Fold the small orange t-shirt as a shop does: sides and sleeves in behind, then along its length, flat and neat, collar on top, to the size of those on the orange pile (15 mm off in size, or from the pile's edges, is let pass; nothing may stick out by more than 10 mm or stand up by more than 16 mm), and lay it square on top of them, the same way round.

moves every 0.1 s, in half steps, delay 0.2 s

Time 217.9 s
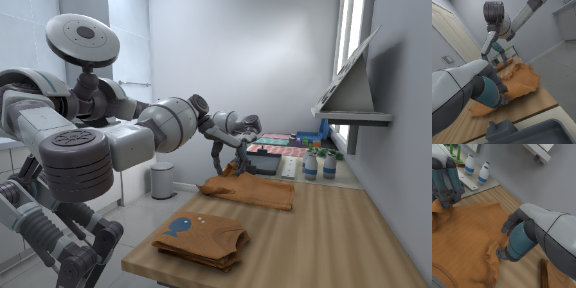C511 R509568466505600500599495485045t522526653i530590654m506591654e432535366 L526575515488591459526542587000t519452654i530436655m506437654e454539624

R483520500498516499500
R490520500498512499500
R496520499
R498522499499504502500
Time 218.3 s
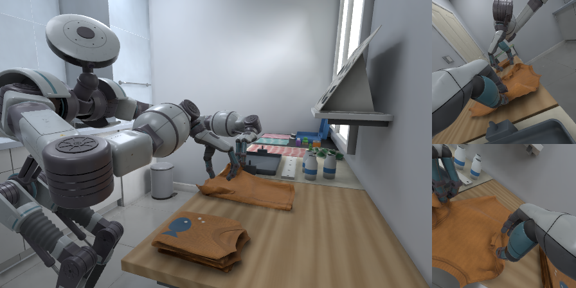C511 R503572466507600499596493473045t522526653i530590654m506591654e432539367 L526576515488591460526542587000t519452654i530436655m506437654e454539624

R500524500
R499528502500502500500
R497528501500504500500e497508501
R498528499
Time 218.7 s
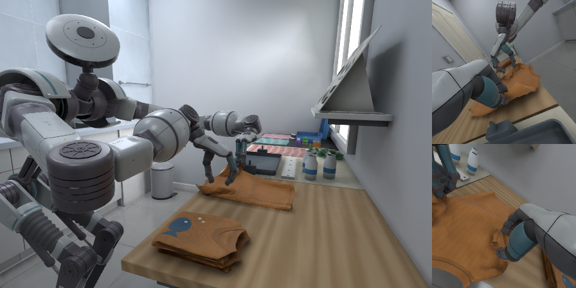C511 R502577466507600498595493469045t522526653i530590654m506591654e432542368 L526576515488591460526542587000t519452654i530436655m506437654e454539624

R500526500500504500500
R500518500
hold
R500500500
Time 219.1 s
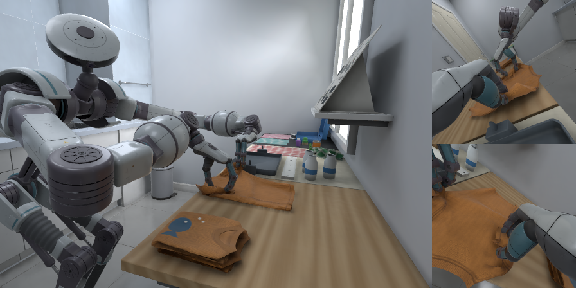C511 R502583466507600498594493467045t522526653i530590654m506591654e432544369 L526576515488591460526542587000t519452654i530436655m506437654e454539624

hold
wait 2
R500504500t500502500i500499500m500499500
R500508500t500505500i500496500m500495500
Rt500505500i500496500
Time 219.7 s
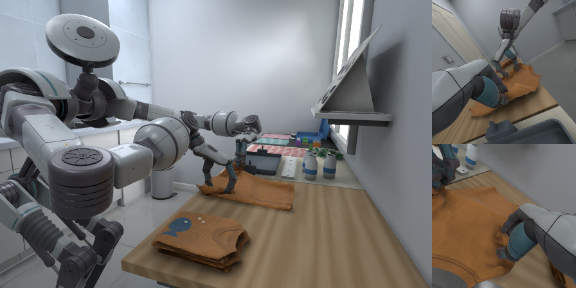C511 R502584466507600498594493466045t522526653i530590654m506591654e432545369 L526576515488591460526542587000t519452654i530436655m506437654e454539624

Rt500505500i500496500m500495500
Rt500504500i500496500m500495500
Rt500504500i500496500m500495500
Rt500504500i500496500m500495500
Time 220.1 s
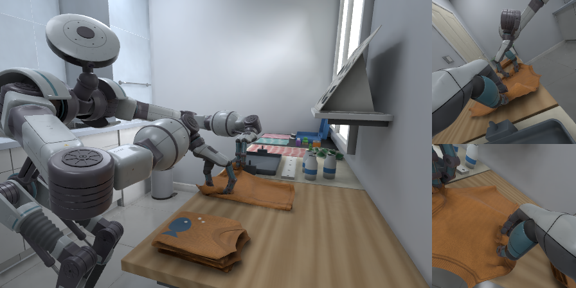C511 R502585466507600498594493466035t522531653i530586654m506586654e431545369 L526576515488591460526542587000t519452654i530436655m506437654e454539624

Rt500504500i500496500m500495500
Rt499504500i500496500m500495500
Rt499505500i500496500m500495500
Rt500505500i500495500m500495500
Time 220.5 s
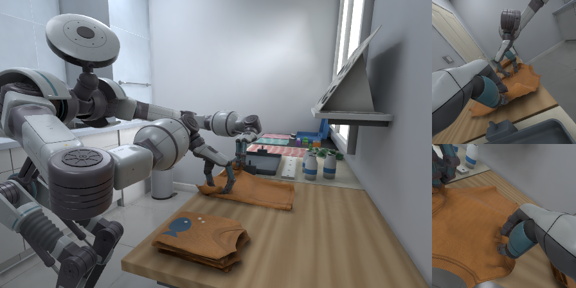C511 R502585466507600498594493466025t522535653i530581654m506580654e431545369 L526576515488591460526542587000t519452654i530435655m506437654e454539624

Rt500505500i500495500m500495500
Rt500505500i500495500m500495500
Rt500505500i500495500m500495500
Rt500505500i500495500m500495500
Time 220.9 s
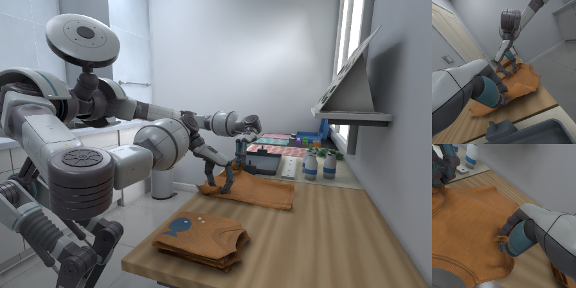C511 R502585466507600498594493466014t521541653i530576655m506574655e431545369 L526576515488591460526542587000t519452654i530435655m506437654e454539624

Rt500505500i500495500m500495500
Rt500506500i500495500m500494500
Rt500506499i500494499m500494499
Rt500507499i500494500m500493499
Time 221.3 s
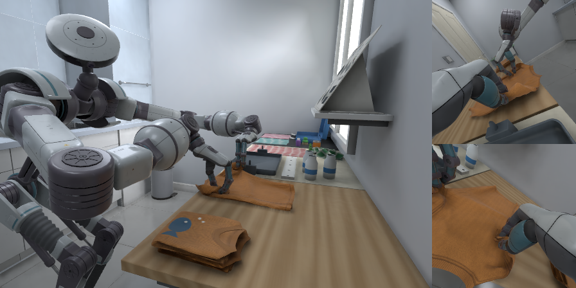C511 R502584466507600498594493466004t522545654i530570655m506569655e431545369 L526576515488591460526542587000t519452654i530435656m506437654e454539624

Rt500504499i500493499
Ri500492499
Rt501517495i499489496m501494497
Rt502530488i499482492m501490494
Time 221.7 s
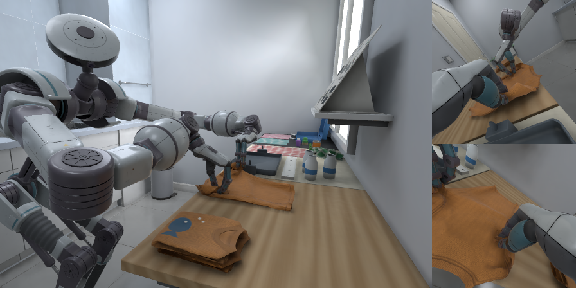C511 R502584466507600498594493466000t522546655i530567656m505564656e431545369 L526576515488591460526542587000t519452654i530435656m506437654e454539624

Rt504540482i498476488m501487492
Rm501487493
R500496500500498500500
R500486500
